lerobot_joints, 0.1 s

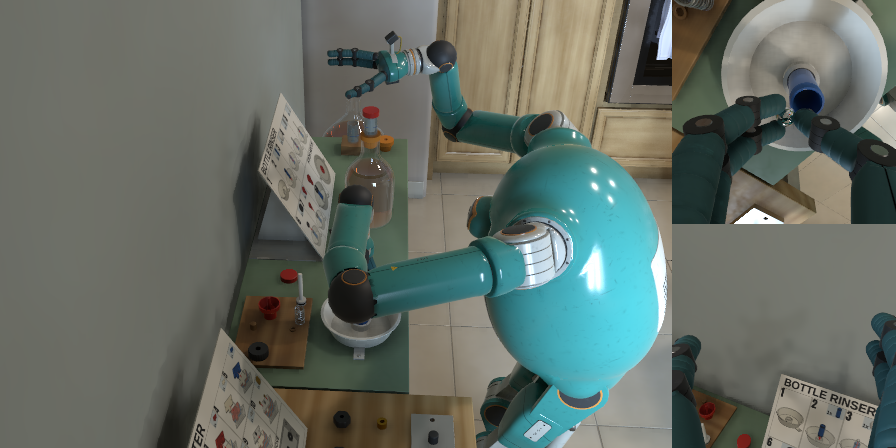R joints 67 49 2 130 52 -75 110, 521 -137 492, 83 55 -7, 55 -82 16, 126, tips 0 -75 146, 12 74 147, -12 74 147. L joints 88 61 -66 120 -92 90 -49, 403 146 117, 1 1 -100, -61 -79 -1, 5, tips 0 16 145, 12 -7 146, -12 -6 146. Torso joints 453. Base. Camera -11 1469 1269, 27 -77 -57, -95 -32 -1
{"right_j1.pos": 66.7, "right_j2.pos": 48.6, "right_j3.pos": 2.4, "right_j4.pos": 129.7, "right_j5.pos": 52.3, "right_j6.pos": -75.1, "right_j7.pos": 109.8, "right_grip.pos": 100, "right_thumb_x.pos": 0.0, "right_thumb_y.pos": -74.9, "right_thumb_z.pos": 145.6, "right_index_x.pos": 11.5, "right_index_y.pos": 73.6, "right_index_z.pos": 146.7, "right_middle_x.pos": -11.5, "right_middle_y.pos": 73.6, "right_middle_z.pos": 146.7, "left_j1.pos": 87.8, "left_j2.pos": 60.6, "left_j3.pos": -66.5, "left_j4.pos": 120.4, "left_j5.pos": -92.2, "left_j6.pos": 90.3, "left_j7.pos": -49.2, "left_grip.pos": 4, "left_thumb_x.pos": 0.0, "left_thumb_y.pos": 16.1, "left_thumb_z.pos": 144.5, "left_index_x.pos": 11.5, "left_index_y.pos": -6.8, "left_index_z.pos": 145.9, "left_middle_x.pos": -11.5, "left_middle_y.pos": -6.0, "left_middle_z.pos": 145.7, "t1.pos": 453.4, "forward.pos": 0.0, "left.pos": 0.0, "turn_left.pos": 0.0}

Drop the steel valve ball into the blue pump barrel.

{"right_j1.pos": 66.8, "right_j2.pos": 48.5, "right_j3.pos": 2.3, "right_j4.pos": 129.7, "right_j5.pos": 52.2, "right_j6.pos": -75.1, "right_j7.pos": 109.8, "right_grip.pos": 100, "right_thumb_x.pos": 0.0, "right_thumb_y.pos": -74.9, "right_thumb_z.pos": 145.6, "right_index_x.pos": 11.5, "right_index_y.pos": 73.6, "right_index_z.pos": 146.8, "right_middle_x.pos": -11.5, "right_middle_y.pos": 73.6, "right_middle_z.pos": 146.8, "left_j1.pos": 87.9, "left_j2.pos": 58.0, "left_j3.pos": -67.4, "left_j4.pos": 121.5, "left_j5.pos": -93.1, "left_j6.pos": 89.8, "left_j7.pos": -42.5, "left_grip.pos": 0, "left_thumb_x.pos": 0.0, "left_thumb_y.pos": 9.1, "left_thumb_z.pos": 142.0, "left_index_x.pos": 11.5, "left_index_y.pos": -1.1, "left_index_z.pos": 143.4, "left_middle_x.pos": -11.5, "left_middle_y.pos": -0.6, "left_middle_z.pos": 143.4, "t1.pos": 453.5, "forward.pos": 0.0, "left.pos": 0.0, "turn_left.pos": 0.0}
